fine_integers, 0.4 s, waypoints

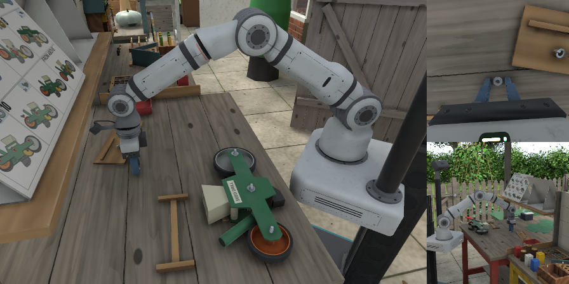R 588 409 14, 0 0 -100, 68 -74 0, 32. Base. Camera 51 865 568, 41 -71 -57, -87 -50 0
58829,40925,1410,29250,11383,-6,3160,0,0,0

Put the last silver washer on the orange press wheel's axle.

58838,40925,977,29255,11385,-5,0,20,0,0
